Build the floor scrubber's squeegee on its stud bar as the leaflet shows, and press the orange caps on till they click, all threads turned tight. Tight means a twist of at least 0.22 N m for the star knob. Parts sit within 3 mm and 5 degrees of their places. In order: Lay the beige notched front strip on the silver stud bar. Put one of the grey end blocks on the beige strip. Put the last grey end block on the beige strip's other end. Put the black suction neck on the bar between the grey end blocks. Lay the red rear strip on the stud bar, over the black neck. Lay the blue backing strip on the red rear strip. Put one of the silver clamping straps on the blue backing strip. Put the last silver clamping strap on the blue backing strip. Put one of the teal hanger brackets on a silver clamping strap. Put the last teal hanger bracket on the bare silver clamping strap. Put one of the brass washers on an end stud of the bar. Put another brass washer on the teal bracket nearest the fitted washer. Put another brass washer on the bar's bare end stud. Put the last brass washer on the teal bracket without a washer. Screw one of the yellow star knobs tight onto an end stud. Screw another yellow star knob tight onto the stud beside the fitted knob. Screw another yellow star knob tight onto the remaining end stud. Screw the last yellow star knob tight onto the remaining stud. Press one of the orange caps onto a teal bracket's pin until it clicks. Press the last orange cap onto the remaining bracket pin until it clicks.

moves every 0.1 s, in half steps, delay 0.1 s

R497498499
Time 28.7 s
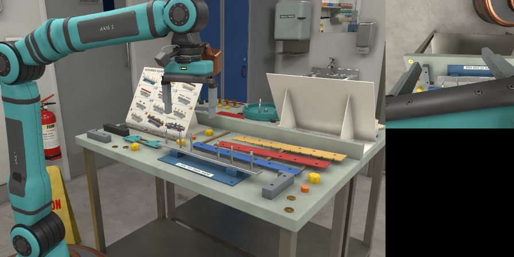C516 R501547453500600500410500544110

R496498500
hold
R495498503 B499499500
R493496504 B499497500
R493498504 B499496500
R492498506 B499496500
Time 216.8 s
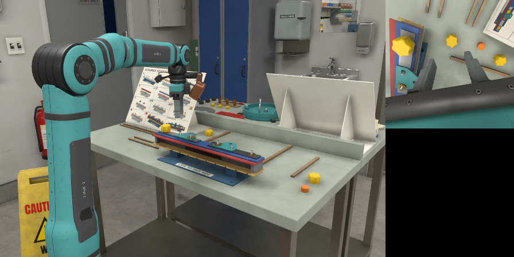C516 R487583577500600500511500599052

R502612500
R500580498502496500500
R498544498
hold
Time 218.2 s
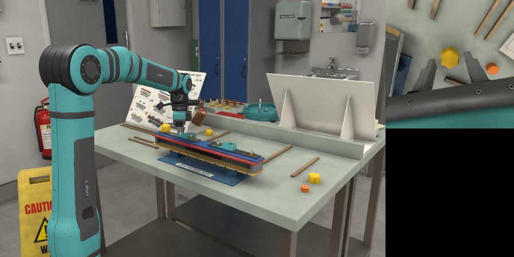C516 R487608578500600500503500600052

R500516498
hold
hold
hold
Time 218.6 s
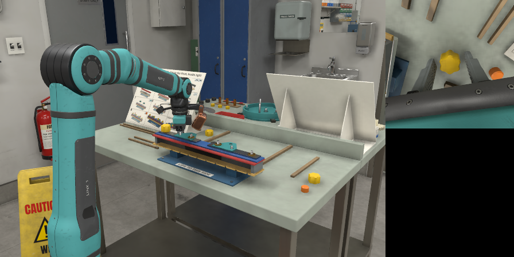C516 R487611578500600500503500600052

R498498498500500498460
R498498498500500498460
R498498498500500500460
R500496498500500500490
R500496498500500500490
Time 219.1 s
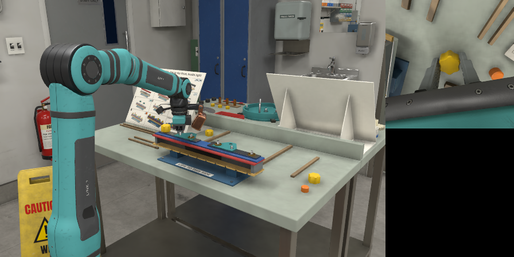C516 R487611577500600500503500600035

R500496500500500500490
hold
hold
R500498498
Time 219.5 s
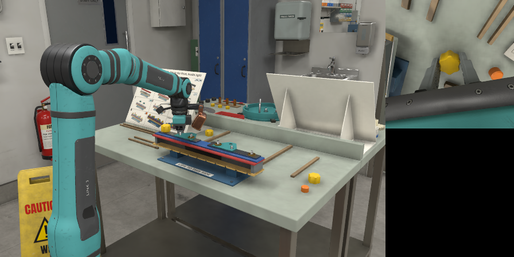C516 R487611578500600500503500600035

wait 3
R498474498
R498446498
R500404496500494500500
R502376494500486500500
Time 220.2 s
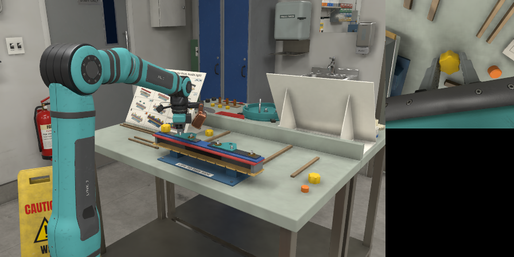C516 R487608578500600500503500600035

R504356486500468500500
R506354478500448500500
R507384468500422500500
R511426461500404500500
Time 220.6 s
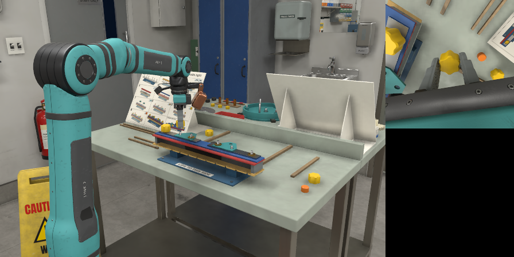C516 R488587576500600500489500599035

R512464458500392500500
R513484456500388500500
R512494456500386500500
R511498455500386500500
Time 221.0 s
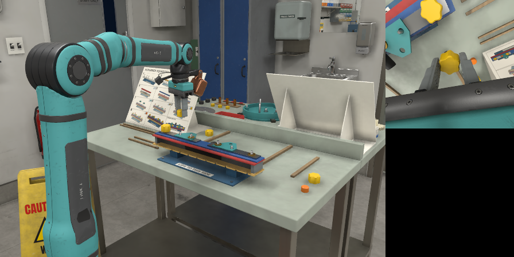C516 R490578570500600500437500577035

R513498454500386500500
R512496455500386500500
R512498456500386500500
R512498454500386500500
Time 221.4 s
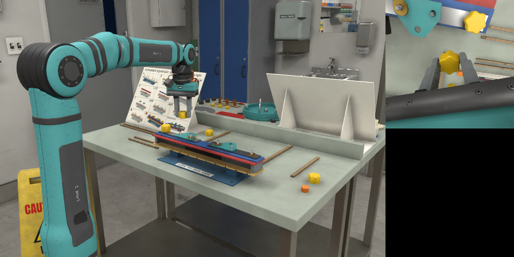C516 R492578563500600500403500523035

R511498455500386500500
R510496455500386500500
R511498455498384500500
R511498455500384500500
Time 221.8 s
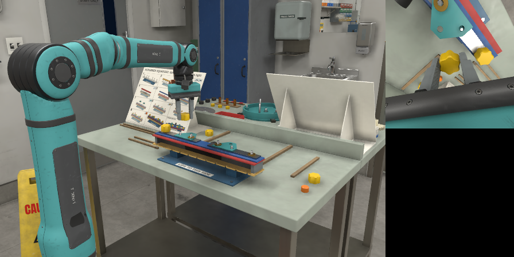C516 R494578556500600500408500460035

R512498455500384500500
R511498456500386500500
R513498455500386500500
R512498455499386498500
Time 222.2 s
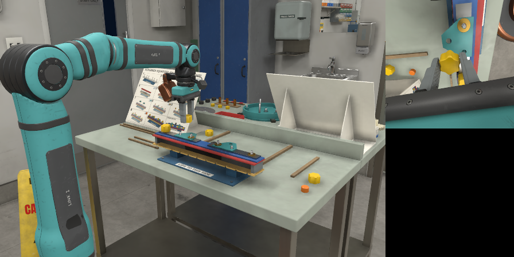C516 R495578549500600501445500416035

R512496456500386500500
R512498455498386500500
R509502458498392500500
R510508461498402500500
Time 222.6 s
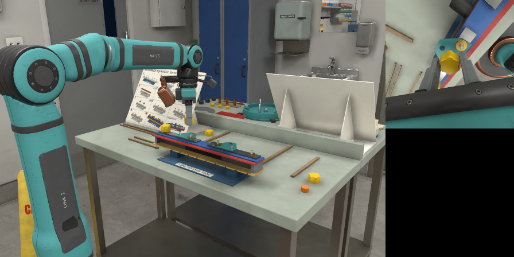C516 R498578541499600501515501401035

R505514470501424498500
R505520480500448500500
R502518489500470500500
hold
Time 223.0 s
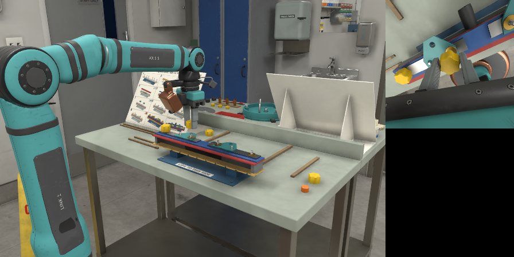C516 R499579537500600500556500417035

R500502497
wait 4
R497498497
hold
hold
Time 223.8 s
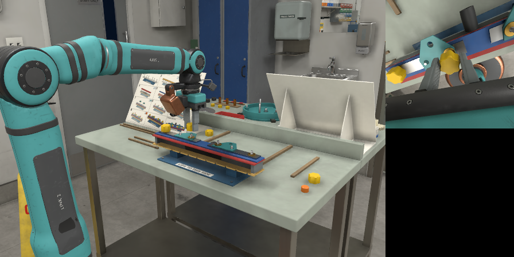C516 R500582536499600500563500423035

R498506499
R498514499
R498520499
R498520499
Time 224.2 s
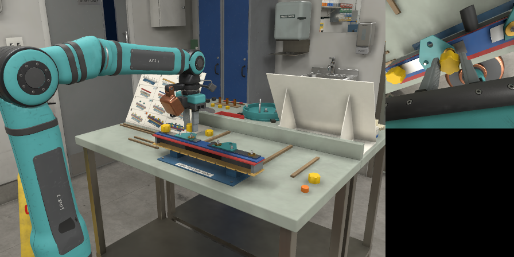C516 R499583536499600500563500423035

R498518499501500498500
R498514499
R498508499
hold
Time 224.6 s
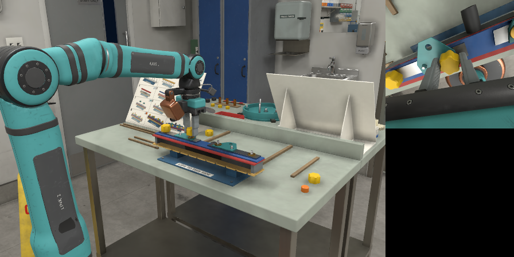C516 R499586536500600500563500423035

hold
R497500497500546500500
R497500497500592500500
R497500498500630500500
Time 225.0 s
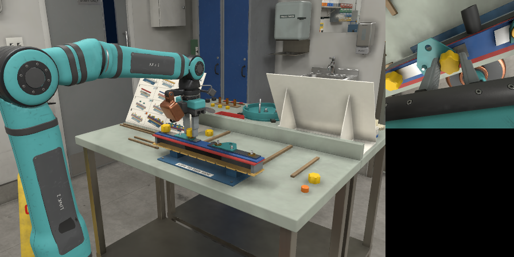C516 R499587536500600500560500420035

R499500497500644500500
R499500497500648500500
R498500498500648500500
R498500496500648500500
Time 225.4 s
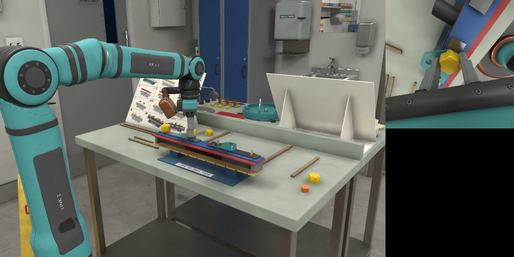C516 R499587536500600500489500401035

R499500496500648500500
R498500497500648500500
R499500496500648500500
R498500496500648500500
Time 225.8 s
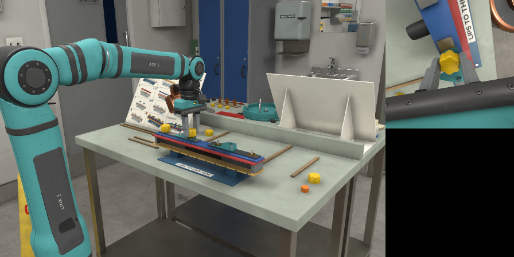C516 R499587536500600500419500441035

R497500497500650500500
R497498495500650500500
R496498496500648500500
R497498497500648500500
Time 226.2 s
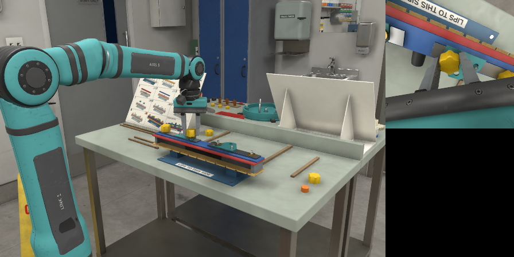C516 R499587536500600500402500521035

R496498495500648500500
R496498495500648500500
R496498496500648500500
R496498495500650500500
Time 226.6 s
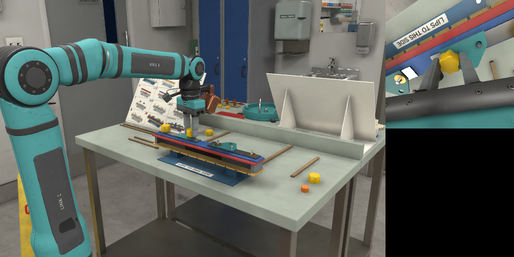C516 R500587536500600500450500586035

R497498497500650500500
R496498498500648500500
R496498496500648500500
R495498497500648500500
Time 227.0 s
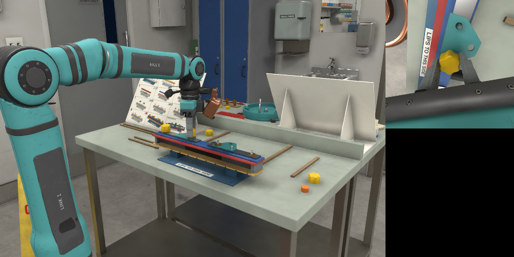C516 R500587536500600500531500595035

R496498498500648500500
R496498498500648500500
R497498498500648500500
R496498498500650500500
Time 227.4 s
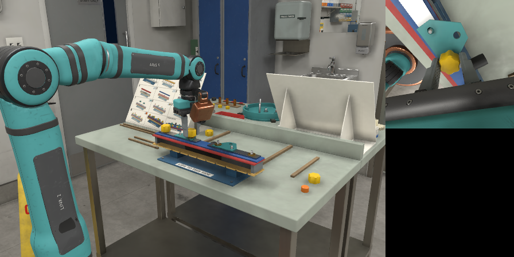C516 R499587536500600500591500541035

R497498497500642500500
R496498498500602500500
R498498498500556500500
hold
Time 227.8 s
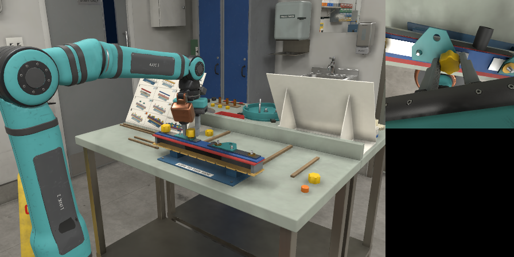C516 R499587536500600500594500465035

hold
hold
hold
R497498499500500500510
R497498499500500500509
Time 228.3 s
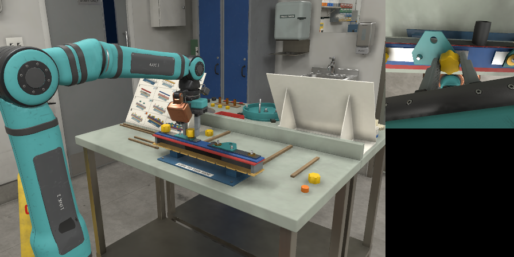C516 R499587536500600500590500457035

hold
hold
R499498498500474500500
R499498498500430500500
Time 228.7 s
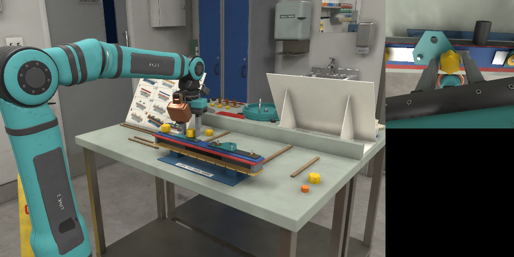C516 R499587536500600500590500457044

R499498498500388500500
R499498498500364500500
R498498498500356500500
R498498498500354500500
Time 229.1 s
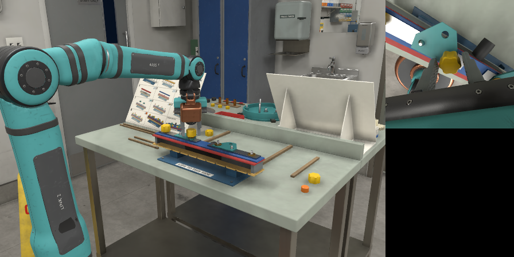C516 R499587536500600500599500515044

R499498498500354500500
R499498497500354500500
R498498499500354500500
R499496498502354499500
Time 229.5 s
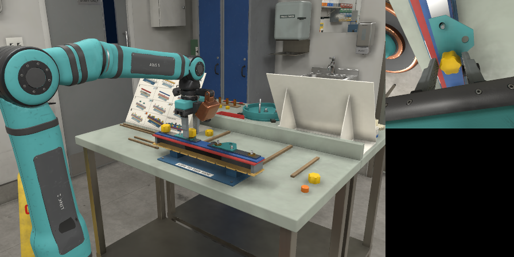C516 R499587536500600500564501577044

R499496498502354499500
R499496498502352499500
R498498498500352500500
R498498498500352500500
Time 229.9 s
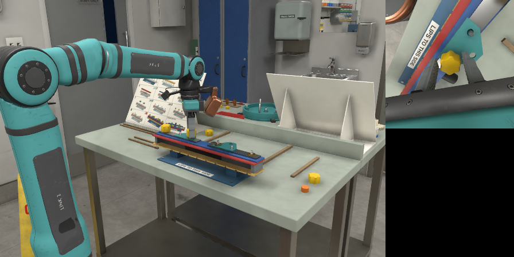C516 R499587536500600500476500597044

R498498499500354500500
R498498499500354500500
R499498499500354500500
R499498498500354500500
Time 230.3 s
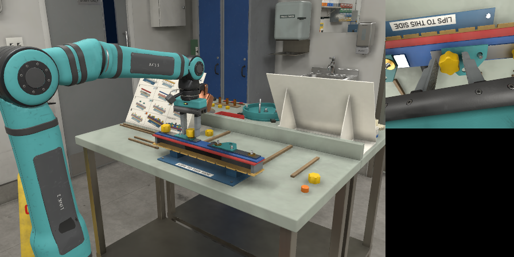C516 R499587536500600500417500556044

R499498498501354502500
R500498498500354502500
R500498498500354500500
R499498498500352500500
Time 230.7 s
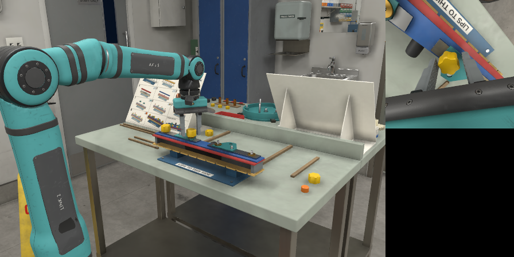C516 R499587536500600500406500467044

R498498499500352500500
R498498499500352500500
R500498500500354500500
R499498498500354500500
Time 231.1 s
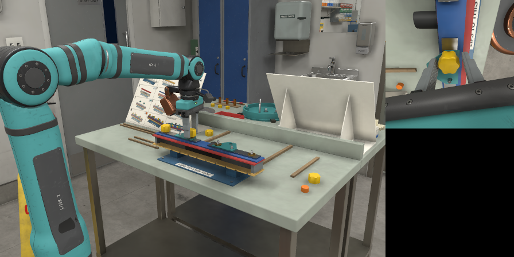C516 R499587536500600500462500408044

R499498498500354500500
R498498498500354500500
R498498498500378500500
R498498499500422500500
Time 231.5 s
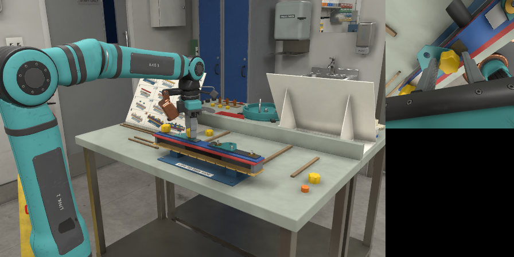C516 R499587536500600501532500405044

hold
hold
R498498499498498499460
R500498497498500499460
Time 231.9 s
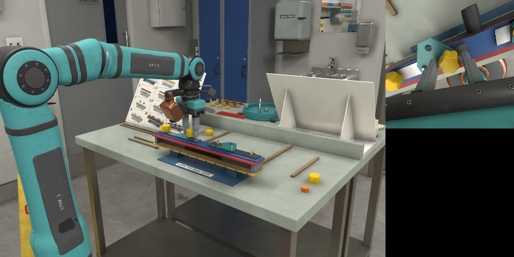C516 R499587536500600501562501422043

R498498499500500500464
hold
R498498499500526500500
R498498499500570500500
R498498499500612500500
